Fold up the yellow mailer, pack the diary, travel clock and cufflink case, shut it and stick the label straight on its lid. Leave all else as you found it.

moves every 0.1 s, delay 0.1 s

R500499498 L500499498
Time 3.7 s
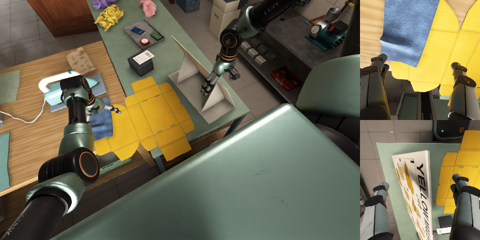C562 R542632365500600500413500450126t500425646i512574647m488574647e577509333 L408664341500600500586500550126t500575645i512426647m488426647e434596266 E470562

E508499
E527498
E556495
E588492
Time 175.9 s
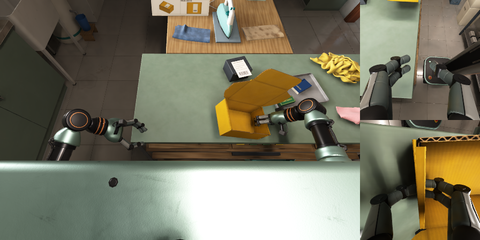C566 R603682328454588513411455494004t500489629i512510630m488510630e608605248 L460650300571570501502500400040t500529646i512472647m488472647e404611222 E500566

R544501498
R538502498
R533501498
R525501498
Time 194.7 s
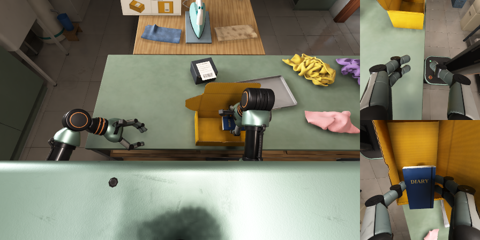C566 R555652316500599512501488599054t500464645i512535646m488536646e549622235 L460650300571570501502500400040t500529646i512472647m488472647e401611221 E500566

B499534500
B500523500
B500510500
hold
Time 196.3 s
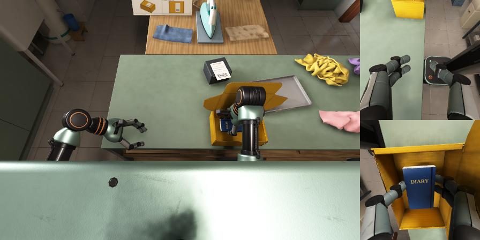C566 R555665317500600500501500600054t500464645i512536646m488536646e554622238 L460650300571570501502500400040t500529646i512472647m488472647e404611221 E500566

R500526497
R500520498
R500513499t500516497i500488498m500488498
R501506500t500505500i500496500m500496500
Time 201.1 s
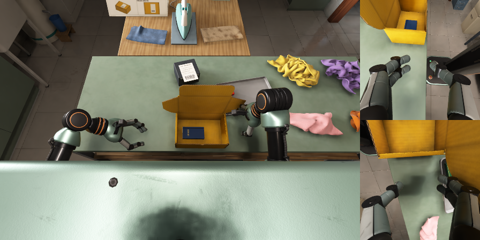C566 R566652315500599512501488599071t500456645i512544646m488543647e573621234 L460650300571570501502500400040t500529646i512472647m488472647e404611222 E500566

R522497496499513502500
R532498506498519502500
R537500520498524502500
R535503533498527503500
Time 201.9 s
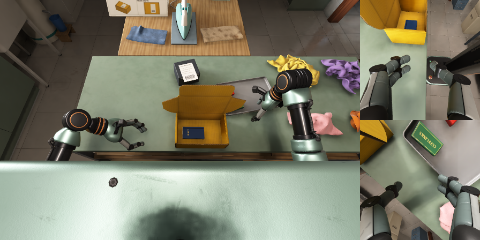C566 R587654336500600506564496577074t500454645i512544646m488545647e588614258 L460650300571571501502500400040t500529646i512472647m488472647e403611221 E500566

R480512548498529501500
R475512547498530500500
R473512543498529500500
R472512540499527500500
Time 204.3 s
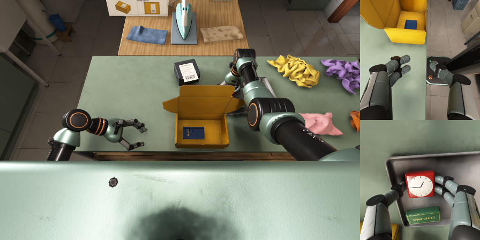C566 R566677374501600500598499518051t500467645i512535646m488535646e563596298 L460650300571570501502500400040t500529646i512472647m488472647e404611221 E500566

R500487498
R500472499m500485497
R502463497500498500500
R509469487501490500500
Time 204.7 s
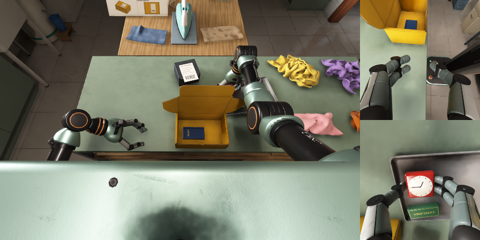C566 R565669374501600500598499518050t500467645i512534646m488535647e563599294 L460650300571570501502500400040t500529646i512472647m488472647e403611221 E500566

R517480476501482500500
R524484467502475500500
R526482463502471500500
R525480459502469499500
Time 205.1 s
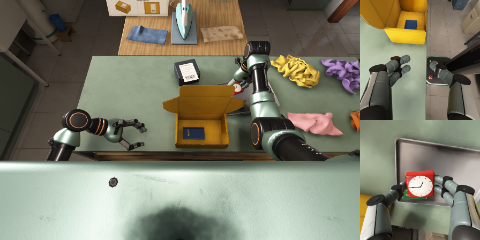C566 R573659363500600503589498546050t500467645i512534646m488535647e571610280 L460650300571570501502500400040t500529646i512472647m488472647e404611221 E500566

R522480458502469499500
R517482457502469498500
R511484455502469498500
R504490451502469498500
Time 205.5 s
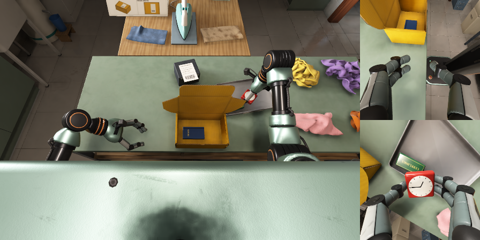C566 R582651345501600508557493582050t500467645i512534646m488535647e584615261 L460650300571570501502500400040t500529646i512472647m488472647e403611221 E500566

R499497451502470498500
R495501457501473498500
R493503463501477498500
R493504472501482498500
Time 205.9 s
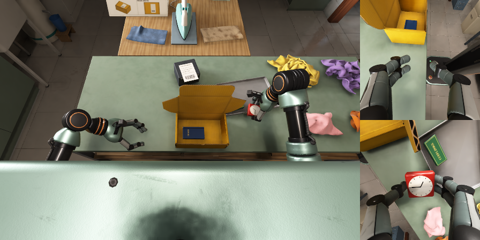C566 R581650326500599511517489598050t500467645i512534646m488535647e592615242 L460650300571570501502500400040t500529646i512472647m488472647e403611222 E500566

R494504479501487498500
R497502489
R499500496500498500500
hold
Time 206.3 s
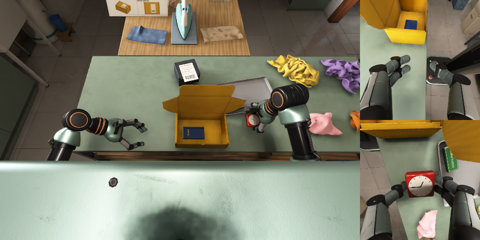C566 R579652319501599513501487599050t500467645i512534646m488535647e593615236 L460650300571570501502500400040t500529646i512472647m488472647e404611222 E500566

hold
hold
B494505500
B486512500
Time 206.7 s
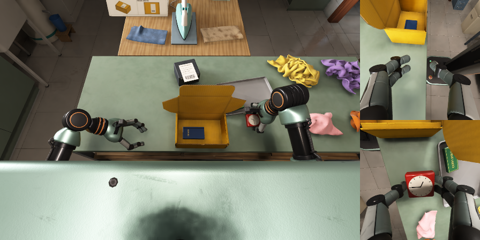C566 R579652318500599512501488599050t500467645i512534646m488535647e592615235 L460650300571571501502500400040t500529646i512472647m488472647e403611221 E500566

B482515500
B487511500
R498498497 B495509500
B500517500
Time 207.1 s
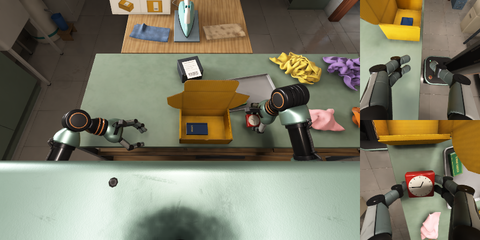C566 R579651319501599513501487599050t500467645i512534646m488535647e594615238 L461650301571570501501500400040t500529646i512472647m488472647e404611223 E500566

B501531500
B501544500
B500552500
B499555499
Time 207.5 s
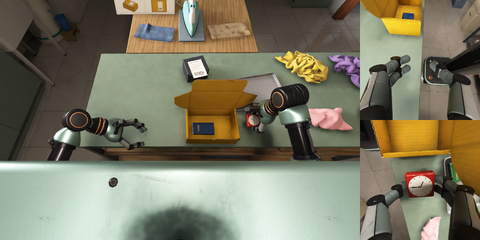C566 R577653318500599512501488599050t500467645i512534646m488535647e586615235 L459650300570571501502499400040t500529646i512472647m488472647e397611220 E500566

B499549499
B499538500
B500522500
hold
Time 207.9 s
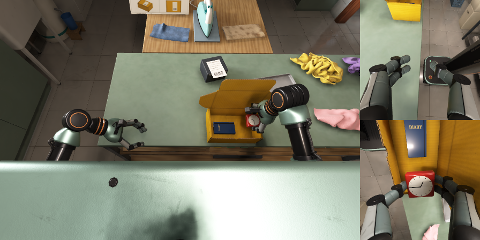C566 R580651319501599513501487599050t500467645i512534646m488535647e596615236 L462651300571570501502500400040t500529646i512472647m488472647e407612222 E500566

hold
R503500499500500501500
hold
hold
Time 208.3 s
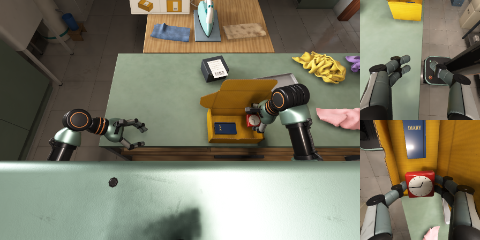C566 R578652318500599512501488599050t500467645i512534646m488535647e592615236 L460650300571571501502500400040t500529646i512472647m488472647e402611221 E500566

hold
hold
hold
hold
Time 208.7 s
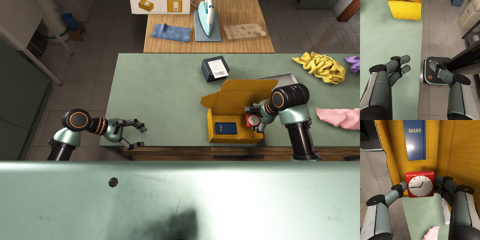C566 R579652319500599512501488599050t500467645i512534646m488535647e594615236 L460650300571570501502500400040t500529646i512472647m488472647e404611221 E500566

hold
R501515503493500500500
R501531506488500500500
R499537505491499500500
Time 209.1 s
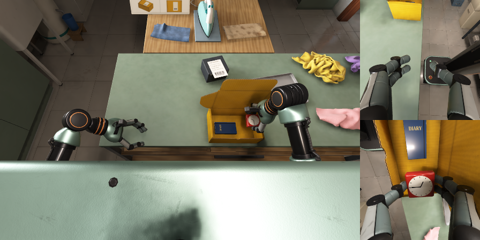C566 R579657320500600505501495600050t500467645i512534646m488535647e587617241 L460650300571571501502500400040t500529646i512472647m488472647e403611222 E500566

R499537501
R500533498
R501526497
R501518498
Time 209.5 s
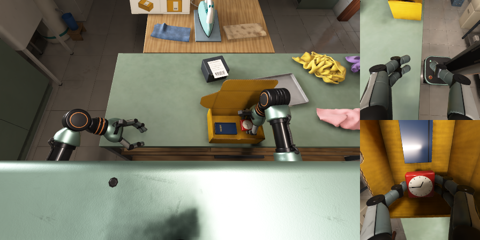C566 R579672320500600500500500600050t500467645i512534646m488535647e582619240 L460650300571570501502500400040t500529646i512472647m488472647e404611221 E500566

R500513499t500515497i500487498m500489498
Rt500505499i500496499m500496499
R500501500t500499500i500501500m500501500
Rt500498500i500502500m500502500
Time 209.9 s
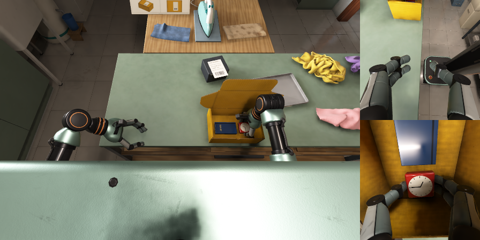C566 R579677320500600500500500600052t500466645i512535646m488535646e581619240 L460650300571570501502500400040t500529646i512472647m488472647e404611221 E500566

Rt500497500i500504500m500504500
Rt500497500i500505500m500505500
Rt500493500i500507500m500507500
Rt500495500i500507500m500507500
Rm500506500
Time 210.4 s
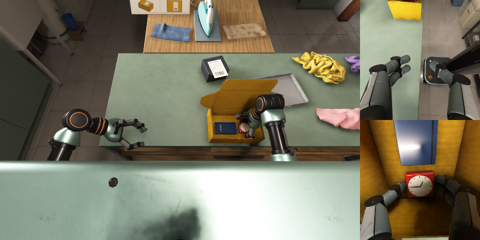C566 R579677320500600500500500600063t500460645i512540646m488540646e581619241 L460650300571570501502500400040t500529646i512472647m488472647e404611222 E500566

Ri500504500
hold
Ri500501501m500502501
Rm500501501
Ri500500501m500500501
Ri500499500
R500499499m500499500
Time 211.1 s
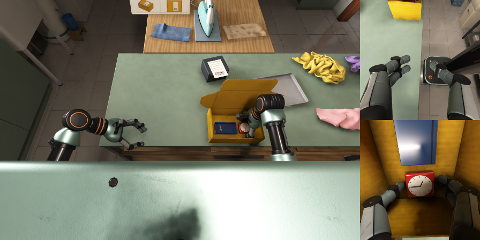C566 R579677320500600500500500600069t500458645i512544647m488545647e581619241 L460650300571570501502500400040t500529646i512472647m488472647e404611222 E500566

R500491499i500499500m500498500
R500480499i500498500
R500467499i500498500m500497500
R502458499
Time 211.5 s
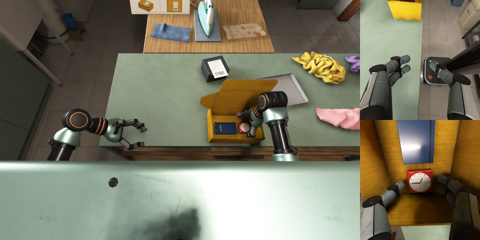C566 R579669320500600501500499600067t500458645i512542647m488543647e583619241 L460650300571570501502500400040t500529646i512472647m488472647e404611221 E500566

R510455497
R521457494
R537471493
R551486494t500503501i500497500m500497500
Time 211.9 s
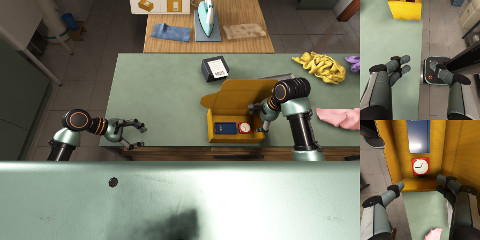C566 R589652319500600501500499600066t500458645i512542647m488541647e602610241 L460650300571570501502500400040t500529646i512472647m488472647e404611221 E500566

R559496498t500505501i500495500m500495500
R560500503t500505500
R561503510t500504500i500495500m500495500
R557504516t500505499i500496499m500496499
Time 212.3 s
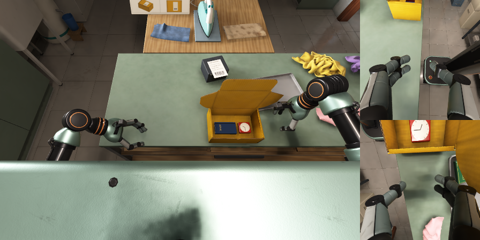C566 R614652320499600500500500600057t500463646i512537647m488537647e622592241 L460650300571571501502500400040t500529646i512472647m488472647e403611222 E500566

R553505526t500501500i500498500m500498500
R545507536i500499500m500499500
R530509546500500499500
R513510553
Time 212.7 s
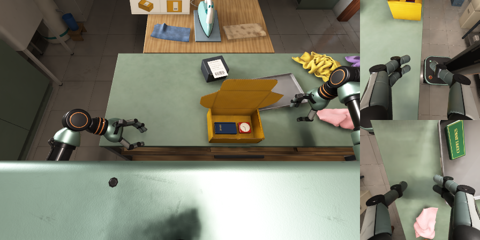C566 R634655335499600500501500600053t500465646i512535647m488535647e616595258 L460650300571571501502500400040t500529646i512472647m488472647e403611222 E500566

R493511555500494498500
R478513552501486498500
R464513538501483499500
R456512520500484499500
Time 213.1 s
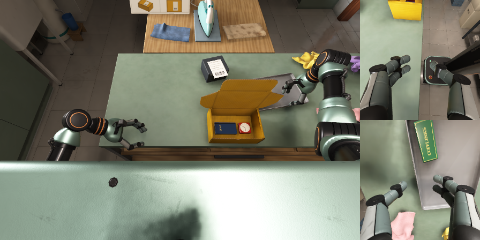C566 R628661356499600500485500599053t500464646i512535647m488535647e601595281 L460650300571571501502500400040t500529646i512472647m488472647e403611220 E500566

R457511507501486499500
R466507499501489499500
R478504497500493499500
R493501498
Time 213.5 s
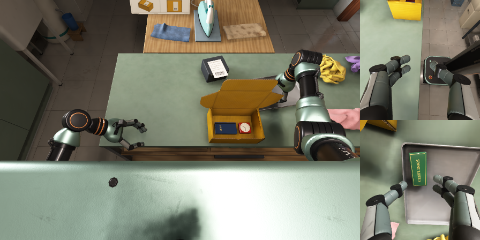C566 R613665358500600500469500595053t500464646i512535647m488535647e593601281 L460650300571570501502500400040t500529646i512472647m488472647e403611221 E500566

hold
hold
R502509499
R503518498
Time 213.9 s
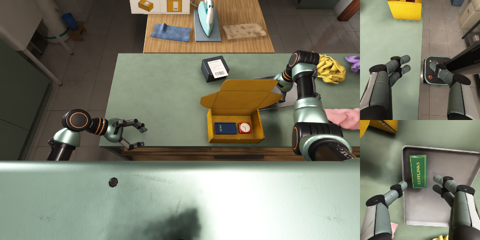C566 R613667358500600500469500595053t500464646i512535647m488535647e593601281 L460650300571571501502500400040t500529646i512472647m488472647e403611221 E500566

R502520498
R501516499
R500512499
R500508499
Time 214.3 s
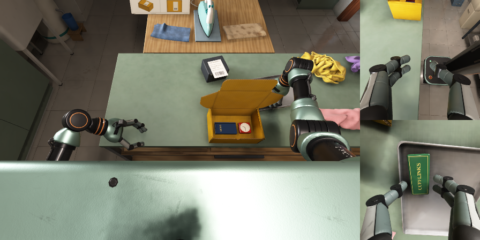C566 R614675358500600500469500595053t500465646i512535647m488535647e591601283 L460650300571571501502500400040t500529646i512472647m488472647e403611221 E500566

R500506499t500499500
R500504499t500503500i500496500m500496500
R500501497t500505499m500496499
R500500496t500512497i500491498m500491498
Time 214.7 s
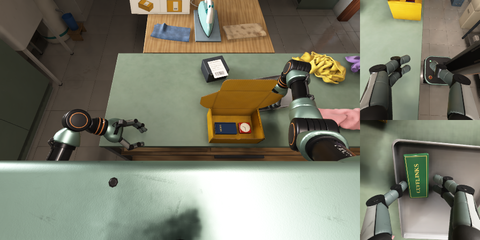C566 R614677357500600500469500595049t500467645i512533647m488533647e591600283 L460650300571570501502500400040t500529646i512472647m488472647e403611221 E500566

R500500496t500519495i500486497m500485497
R500500498t500498501i500499500m500500501
Rt500494502i500503501m500503501
Rt500500501i500500501m500500501
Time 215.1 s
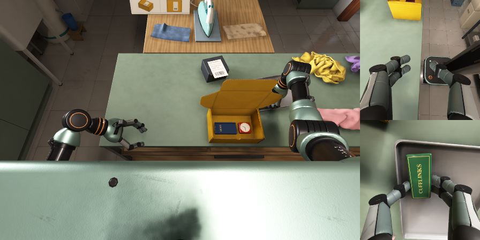C566 R614677357500600500469500595042t500470645i512529646m488529646e591601283 L460650300571571501502500400040t500529646i512472647m488472647e403611221 E500566

Rt500511498i500493499m500493499
Rt500519495i500487497m500487497
Rt500519494i500485496m500485496
Rt500519494i500484496m500484496
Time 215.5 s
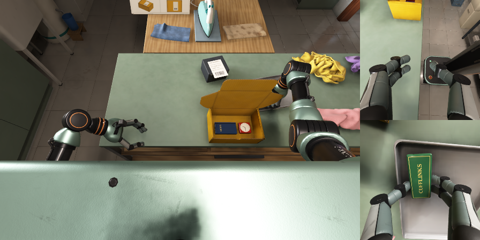C566 R614677357500600500469500595036t500474645i512528646m488528646e591601283 L460650300571570501502500400040t500529646i512472647m488472647e403611221 E500566

Rt500518494
R500499498
R500494498
R500487499
R500477500
R503471500500501500500
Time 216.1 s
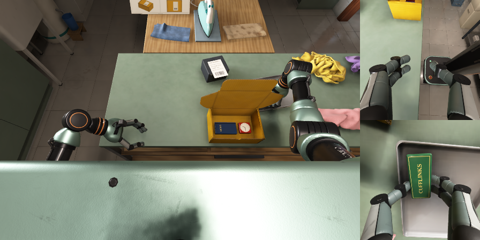C566 R614673357500600500469500595036t500474645i512527646m488527646e592601281 L460650300571570501502500400040t500529646i512472647m488472647e403611221 E500566

R516473501501504500500
R529479502503507501500
R539481493503510501500
R542478482504512501500
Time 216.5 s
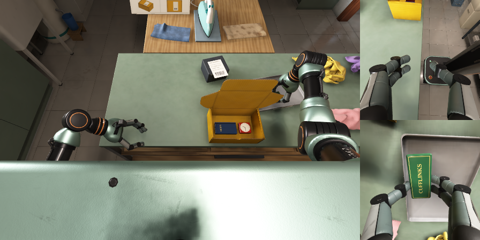C566 R623663357500600502476498597036t500474645i512527646m488527646e600597279 L460650300571570501502500400040t500529646i512472647m488472647e404611221 E500566

R532481466504512500500
R519484452504512500500
R505487446504511501500
R493489449503509501500
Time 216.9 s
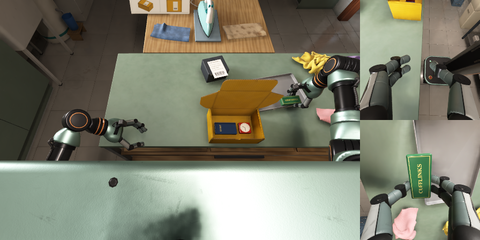C566 R635656341501600508494492599036t500474645i512527646m488527646e617595255 L460650300571570501502500400040t500529646i512472647m488472647e403611221 E500566

R479491454502505501500
R466492461
R454493469
R447494478
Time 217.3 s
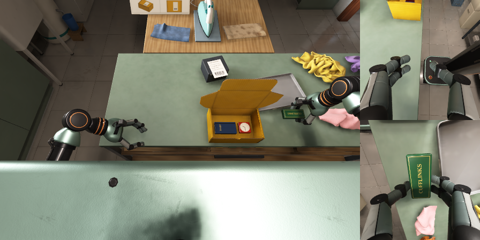C566 R624652323501599511500489599036t500474645i512527646m488527646e629581237 L460650300571571501502500400040t500529646i512472647m488472647e403611222 E500566

R445495486
R443495490499500501500
R443497494
R443498498
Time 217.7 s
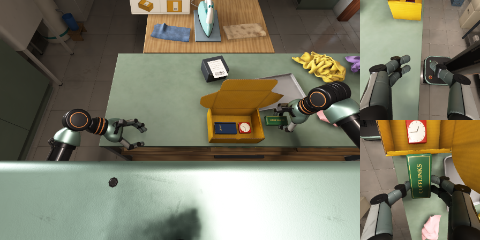C566 R601651317500599510501490599036t500474645i512527646m488527646e618596235 L460650300571571501502500400040t500529646i512472647m488472647e403611222 E500566

R446499500
R446500501
R452501502
R456501502
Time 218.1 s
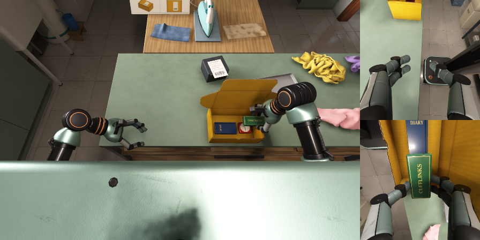C566 R577651318500599510501490599036t500474645i512527646m488527646e587617237 L460650300571571501502500400040t500529646i512472647m488472647e404611221 E500566

R464502501
R472501501
R483501501
R494500500
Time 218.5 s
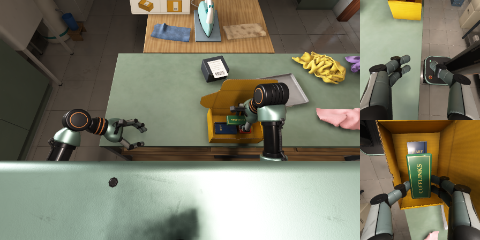C566 R563652319500599510501490599036t500474645i512527646m488527646e565622239 L460650300571570501502500400040t500529646i512472647m488472647e404611221 E500566

hold
hold
R500502499
R495515502495500500500
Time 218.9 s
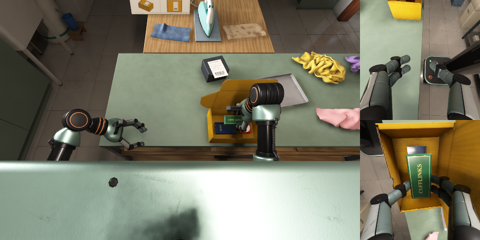C566 R562652319500599510501490599036t500474645i512527646m488527646e564622239 L460650300571570501502500400040t500529646i512472647m488472647e404611221 E500566

R491529505490500500500
R494533505492500500500
R498530502
R501524499
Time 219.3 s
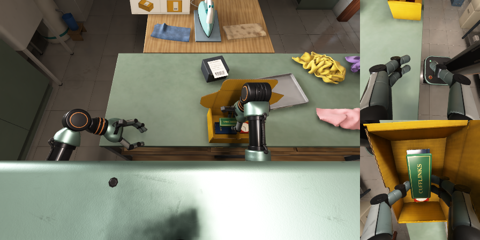C566 R560664321500600499501501600036t500474645i512527646m488527646e560622243 L460650300571570501502500400040t500529646i512472647m488472647e404611221 E500566

R501518497
R501514498
R500512499t500514496i500488497m500488497
R500507499t500505499i500496499m500496499
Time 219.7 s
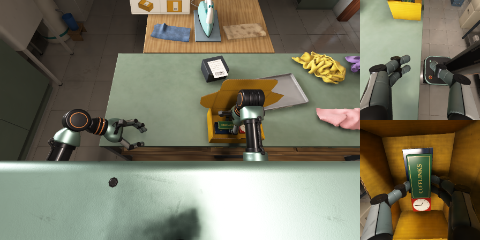C566 R560672321500600500501500600036t500474645i512527646m488527646e560622242 L460650300571570501502500400040t500529646i512472647m488472647e404611222 E500566

Rt500499500i500501500m500501500
Rt500498500i500502500m500502500
Rt500497500i500503500m500503500
Rt500496500i500504500m500504500
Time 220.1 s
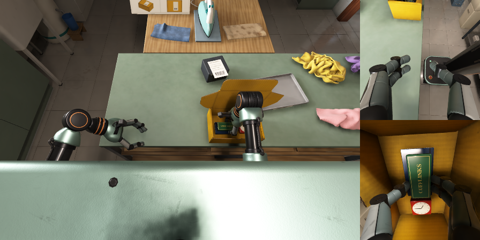C566 R560674320500600500501500600041t500471645i512529646m488529646e560622241 L460650300571570501502500400040t500529646i512472647m488472647e404611221 E500566

Rt500494500i500505500m500505500
Ri500503500m500503500
hold
hold
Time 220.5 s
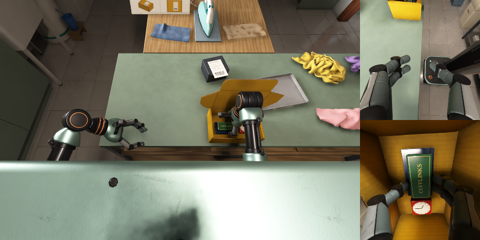C566 R560674320500600500501500600051t500466645i512533646m488533646e560622241 L460650300571570501502500400040t500529646i512472647m488472647e404611221 E500566

hold
hold
R500490499
R500480499
R500474500
